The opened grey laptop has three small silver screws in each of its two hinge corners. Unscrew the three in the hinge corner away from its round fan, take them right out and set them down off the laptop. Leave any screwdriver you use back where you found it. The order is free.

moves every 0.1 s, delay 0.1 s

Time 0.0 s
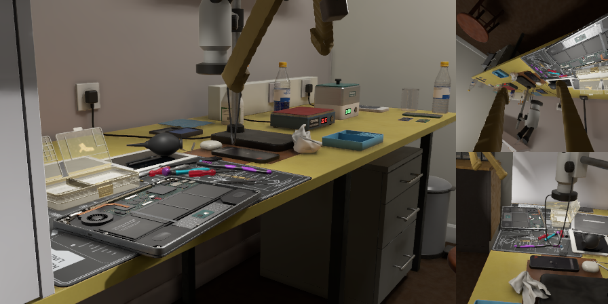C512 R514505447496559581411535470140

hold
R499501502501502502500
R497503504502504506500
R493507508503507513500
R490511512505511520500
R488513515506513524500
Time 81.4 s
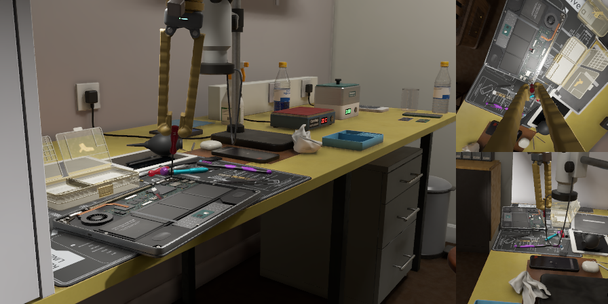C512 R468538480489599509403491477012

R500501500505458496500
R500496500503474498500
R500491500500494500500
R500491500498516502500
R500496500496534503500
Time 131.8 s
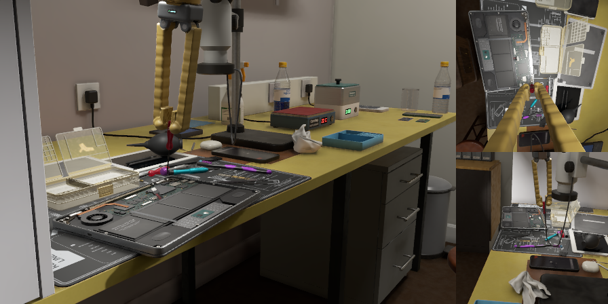C512 R467535477489599508421486559012

R500500500495544503500
R500499500496544504500
R500500499496544504500
R500499499495544504500
R500500500495544504500
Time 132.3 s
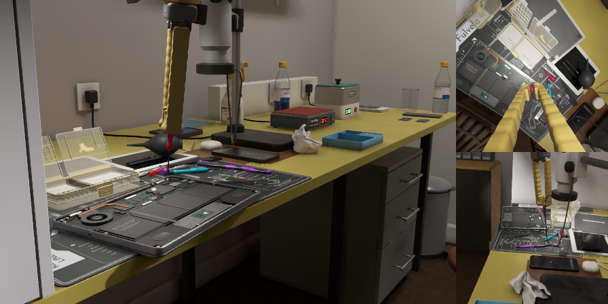C512 R467535477489599509491490599012

R500500501495544504500
R500500500495544504500
R500499500495543504500
R500499500495543504500
R501500500495544504500
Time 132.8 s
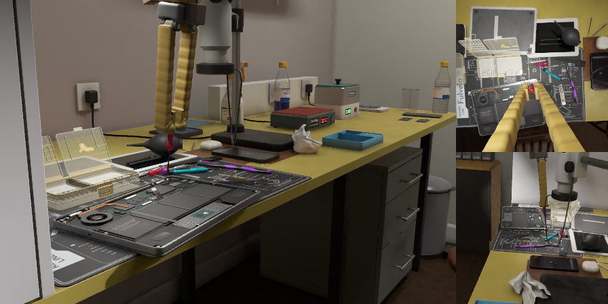C512 R467535477489599509567501574012

R501500500495544504500
R500499500495544504500
R500499500495544504500
R500500500495544504500
R500500500495544504500
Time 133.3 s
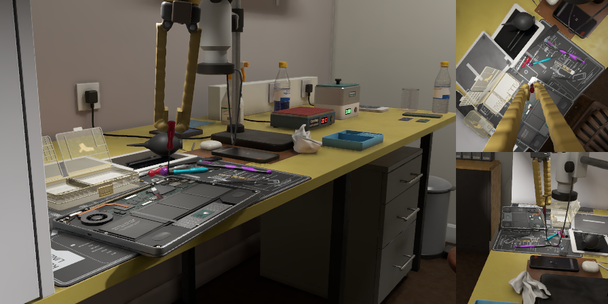C512 R467535477489599509599511500012

R500500500495544504500
R500499500495544504500
R500499500495544504500
R500500500495543503500
R501500500495543503500
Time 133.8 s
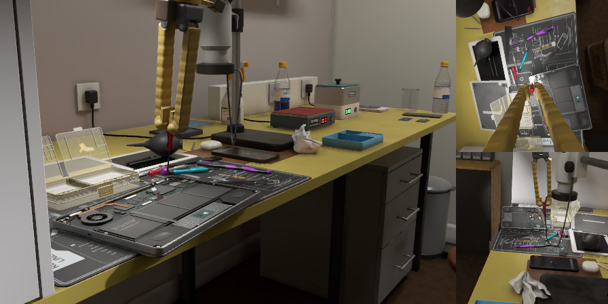C512 R467535477489599508566514426012

R501500499495544504500
R500499499496544504500
R500499500496544504500
R500500500495544504500
R500500500495544504500
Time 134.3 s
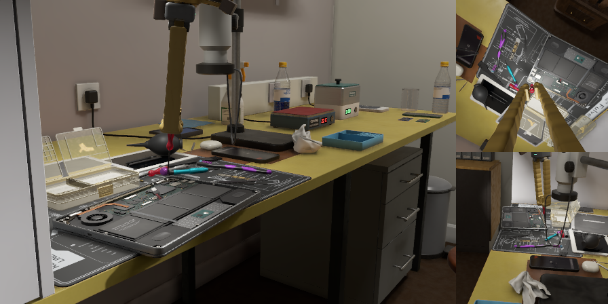C512 R467535477489599509489507401012

R500500500495541503500
R500499500497526502500
hold
hold
hold
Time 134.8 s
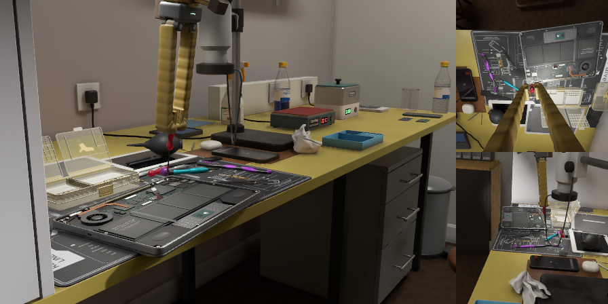C512 R467535477489599508451502413012

R500506501
R499511501500497500500
R499509501502482498500
R500502500504465497500
R500502500505457497500
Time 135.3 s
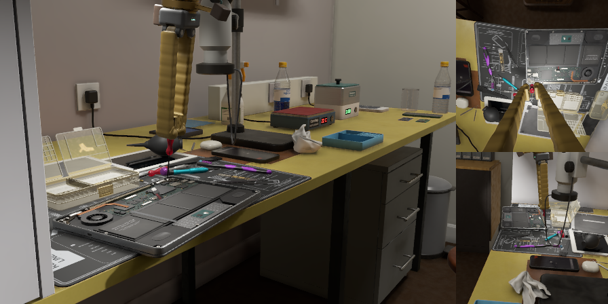C512 R467538477489599508468504405012

R500502500505456496500
R500502500505456496500
R500502500505455496500
R500502500505455496500
R500502500505456496500
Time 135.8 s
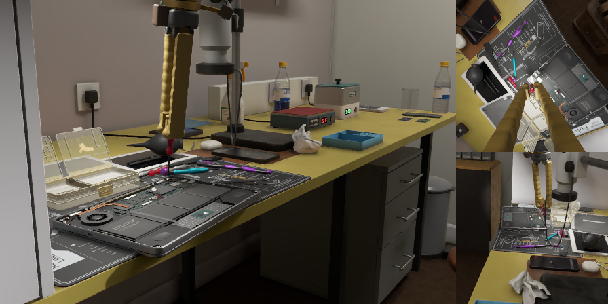C512 R467538477489599508555513418012

R500502500505456497500
R500502500505455497500
R500502500505455496500
R500502500505455496500
R500502500505455496500
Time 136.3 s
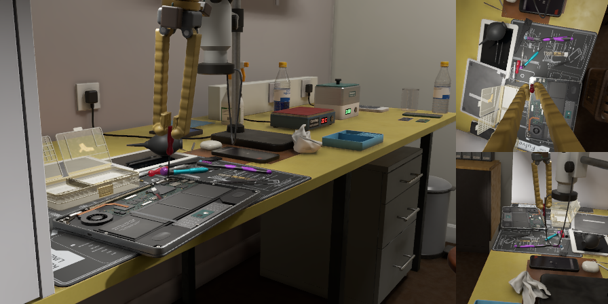C512 R467538477489599509598512487012

R500502500505456496500
R500502500505456496500
R500502500505455496500
R500502500505455496500
R500502500505456496500
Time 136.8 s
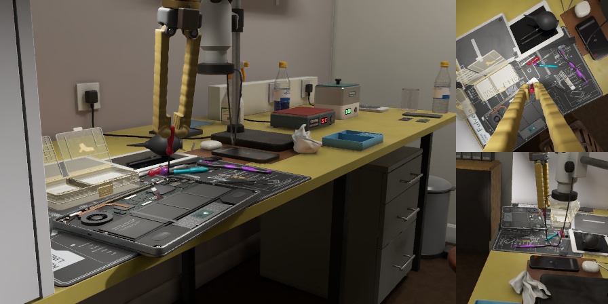C512 R467538477489599509577503564012

R500502500505456496500
R500502500505455496500
R500502500505455496500
R500502500505456496500
R500502500505456496500
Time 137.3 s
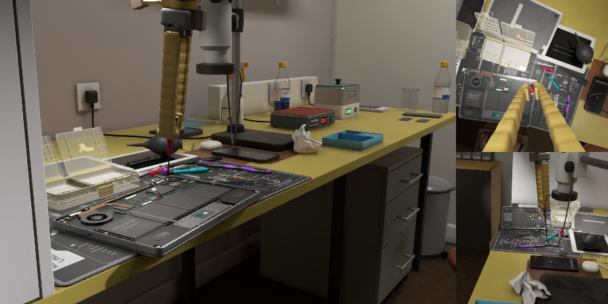C512 R467538477489599509505492600012

R500502500505455496500
R500502500505455496500
R500502499505455496500
R500502499505456496500
R500502500504456496500
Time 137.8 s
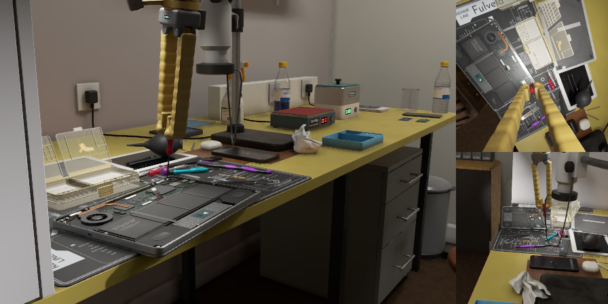C512 R467538477489599509435486575012

R500502500504455496500
R500502500505455497500
R500502499505455497500
R500502500505456496500
R500502500505456496500
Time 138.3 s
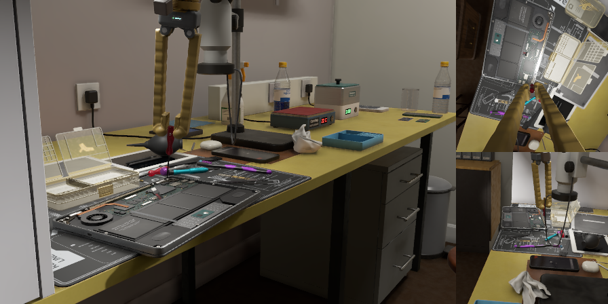C512 R467538477489599509401489502012

R500502500505455496500
R500501500504458497500
R501496500503474498500
R501491500501493500500
R500491500498516501500
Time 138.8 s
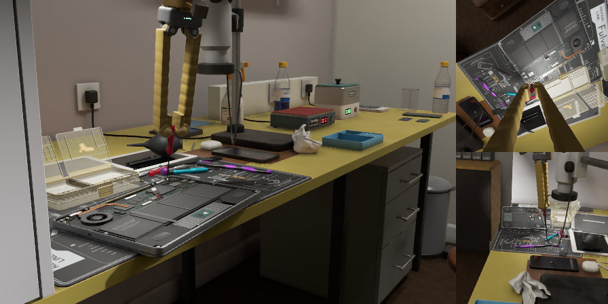C512 R467536477489599509418496443012

R500496500496535503500
R500500499495543503500
R500500499495543504500
R500500500495543504500
R500499500495544503500
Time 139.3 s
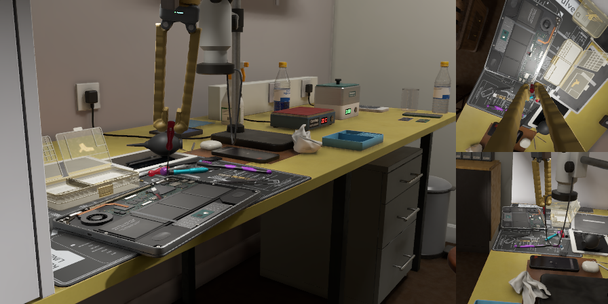C512 R467535477489599508401488505012

R500499500495544503500
R500500500496544503500
R500500500495544504500
R500499500495544504500
R500499500495544504500
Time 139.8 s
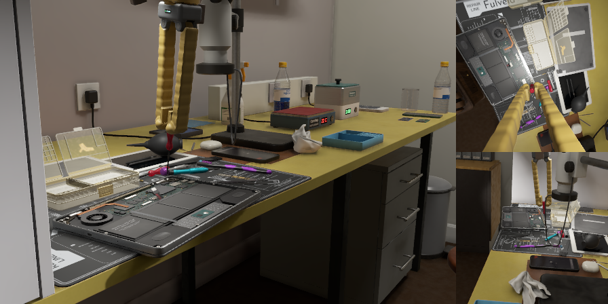C512 R467535477489599508445487582012

R500500500495544504500
R500500500495544504500
R500500500495544503500
R500499500495543503500
R500500500495543504500
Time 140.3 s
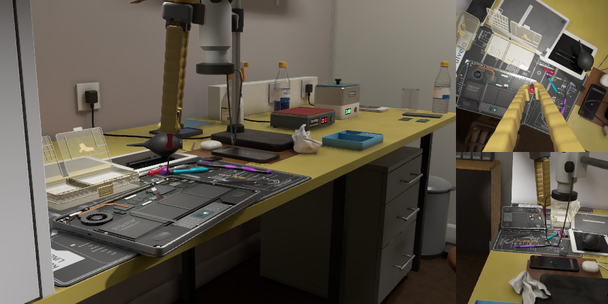C512 R467535477489599508516493598012

R500500500495544504500
R500500500495544504500
R500499500495544504500
R501499500495544504500
R501499500495544504500
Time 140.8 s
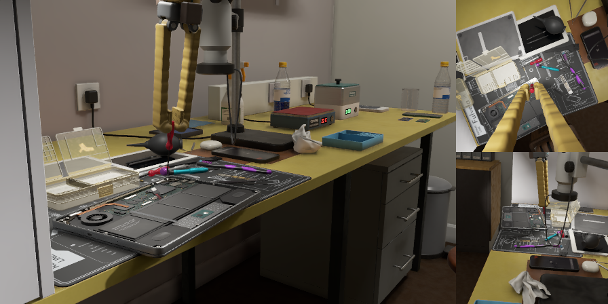C512 R467535477489599508588506548012

R500500500495544503500
R500500500495544503500
R500500500496544504500
R500499500496544504500
R500499500495544504500
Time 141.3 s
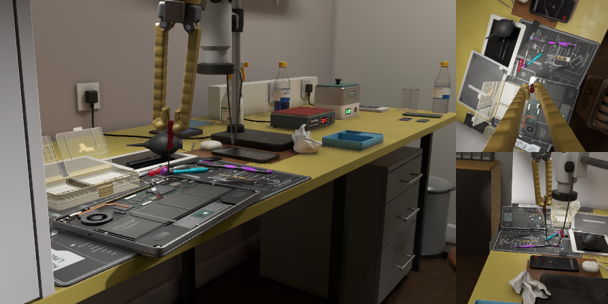C512 R467535477489599509593513467012

R500500500495544504500
R500500500495544504500
R500500500495543504500
R501499500495543504500
R501499500495544504500
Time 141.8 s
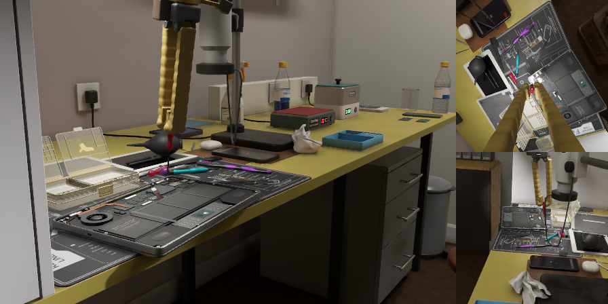C512 R467535477489599508538512408012

R500500500496544504500
R500500500496544503500
R500499500495544503500
R500499500495541504500
R500500499497526502500
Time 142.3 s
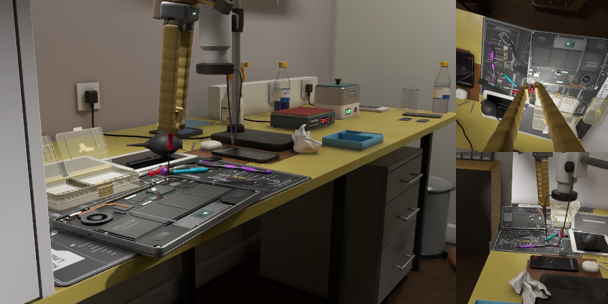C512 R467535477489599508459503409012

hold
R500500500500501500500
hold
hold
R500504501
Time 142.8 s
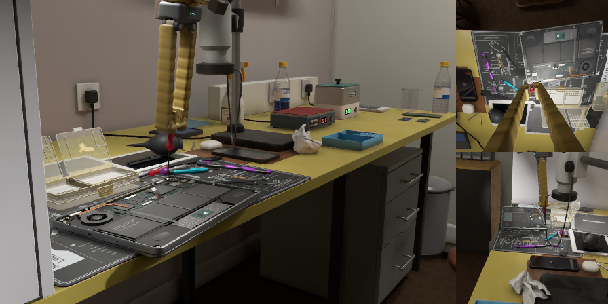C512 R467535477489599509451502413012

R499507501
R499507501
R500505500501497500500
R500503500502482499500
R500502500504465497500
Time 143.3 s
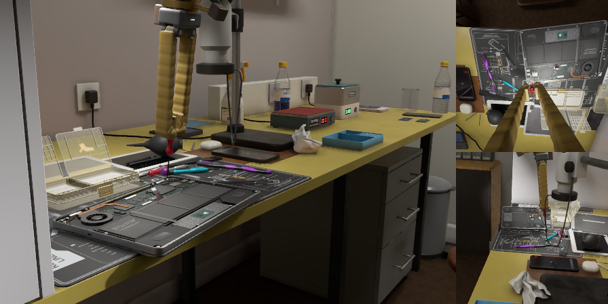C512 R467538478489599509462504408012

R500502500505457496500
R500502500505456496500
R500502500505456496500
R500502500505456496500
R500502500505455496500
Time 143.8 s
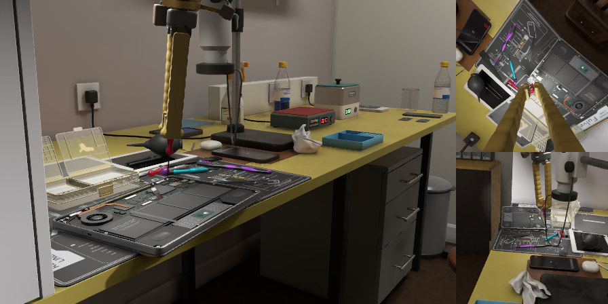C512 R467538477489599509540513409012

R500502500505455496500
R500502500505456496500
R500502500505456496500
R500502500505455496500
R500502500505455496500
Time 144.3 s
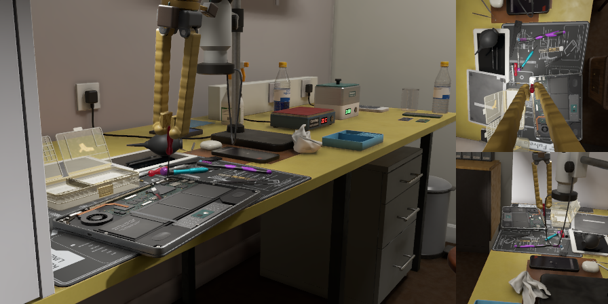C512 R467538477489599508595513470012

R500502500505455496500
R500502500505456496500
R501502500505456496500
R501502500505455496500
R501502500505455496500
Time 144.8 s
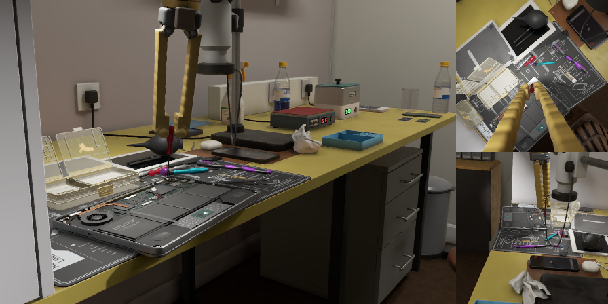C512 R467538477489599509586506551012

R500502500505456496500
R500502500505456496500
R500502500505456496500
R500502500505455496500
R500502500505455496500
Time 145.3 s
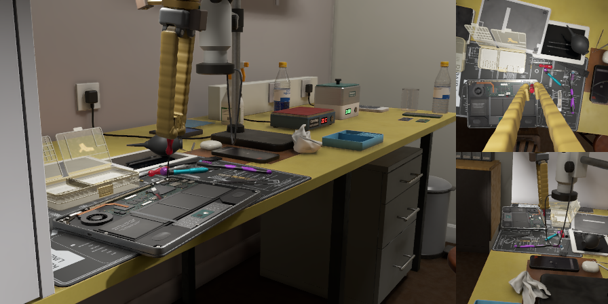C512 R467538477489599508521494598012

R501501500505459496500
R501496500503474498500
R501491500
R500491500
hold
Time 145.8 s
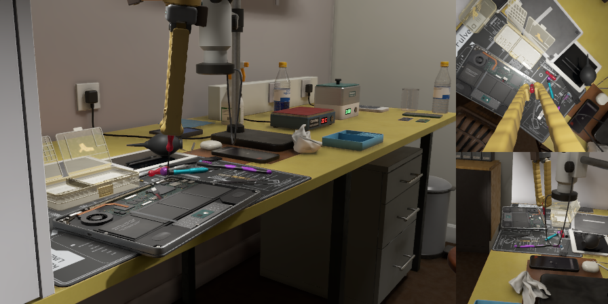C512 R467535477489599508482490598012

hold
hold
R503499499500504500500
R508498498499510500500
R514497497498521500500
R519497497497531500500
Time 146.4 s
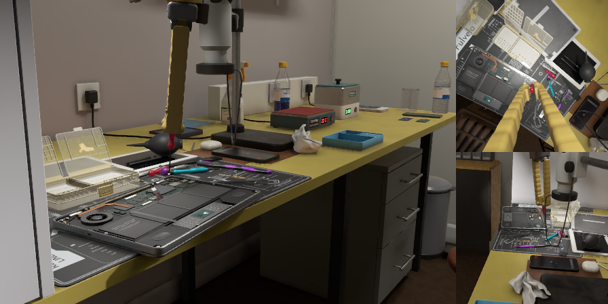C512 R469535477490599508493491599012

R523498496496537500500
R525499495496541500500
R525499495496543500500
R526500496496544500500
R526500497496544500500
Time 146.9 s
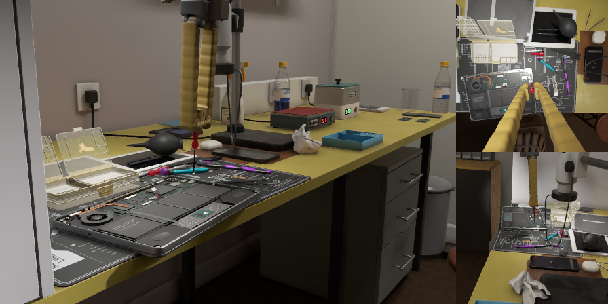C512 R482534475494600508562498578012

R526500497495544500500
R527501497495544500500
R526501497496543500500
R521504498497543499500
R515509499497543499500
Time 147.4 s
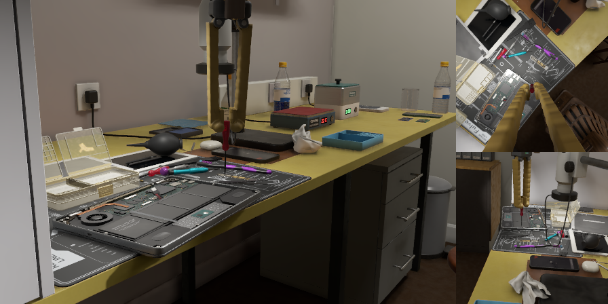C512 R495535473497600503599502516012

R507512500498539499500
R502513501498533499500
R500510501499522499500
R499505501500512500500
R499501500500506500500
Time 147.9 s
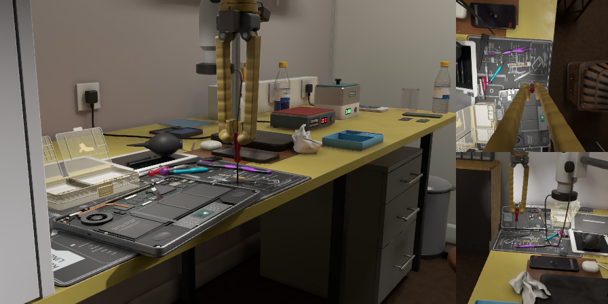C512 R499541473500600500587500451012

R500501500500502500500
hold
hold
R502501499
R504501498
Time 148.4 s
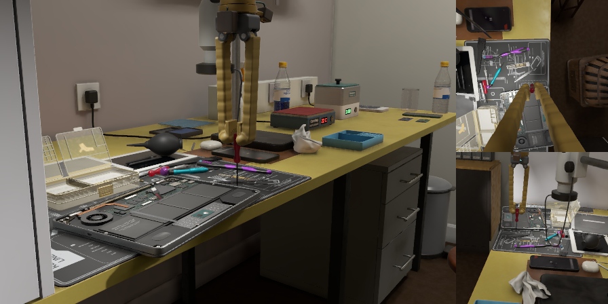C512 R499541473500600500586500448012

R505502497
R505502497
R505501497
R506500496
R507500496
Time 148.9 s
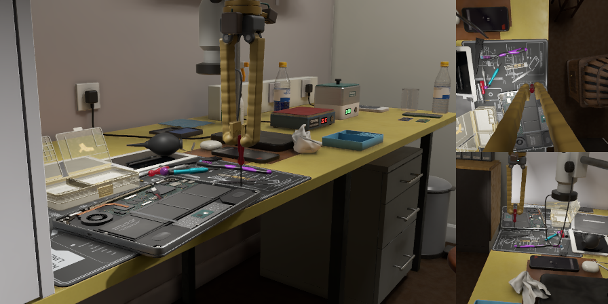C512 R501541472500600500586500449012

R507499496
R506497496
R505494497
R503490498
R501488499
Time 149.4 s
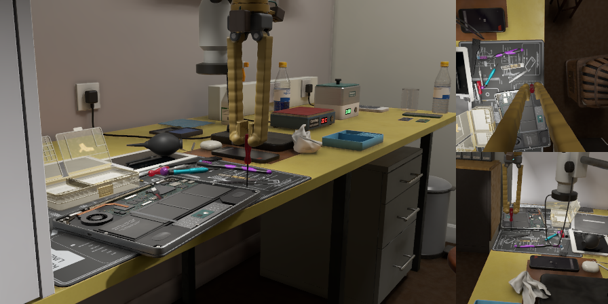C512 R504540470500600500586500449012

R500491500
hold
hold
hold
R495496498500495500500
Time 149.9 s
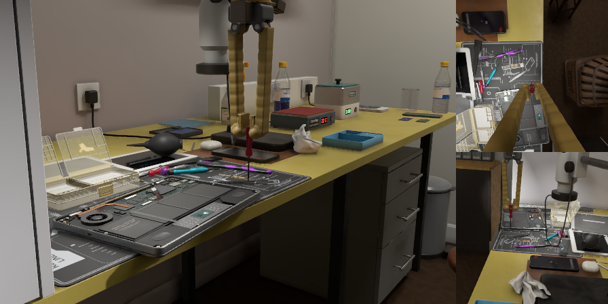C512 R504537470500600500586500449012

R489493494500489500500
R480492490500481500500
R472492486500474501500
R467495483501469501500
R465497483501466501500
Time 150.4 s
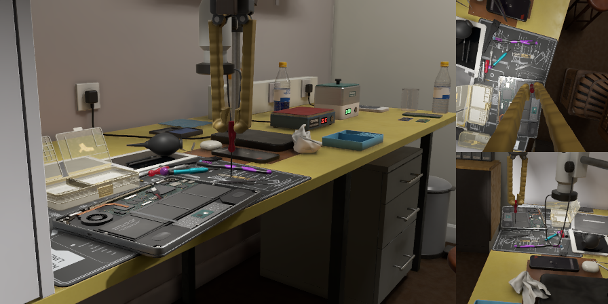C512 R493533464500600501599500486012

R464499483500466501500
R464499482500466501500
R465499482500465501500
R465499483500465501500
R466500484500466501500
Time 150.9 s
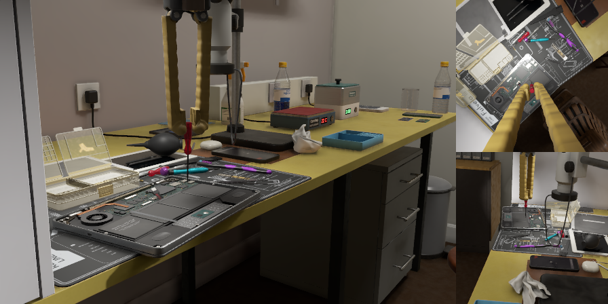C512 R473533454499600502587500549012

R470501486501467501500
R479505491501472501500
R488509497500479501500
R494510501500488501500
R497508502
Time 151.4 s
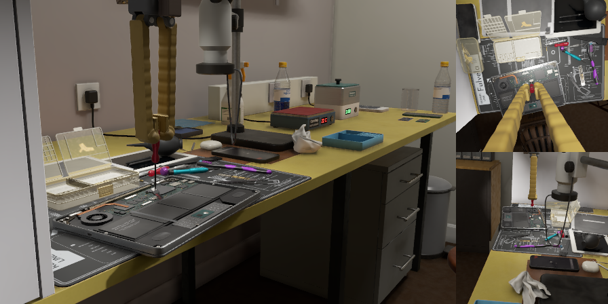C512 R463536451498600502557500582012

R499506501
R500505500500500500500
R500503500
R500502500
R500500500
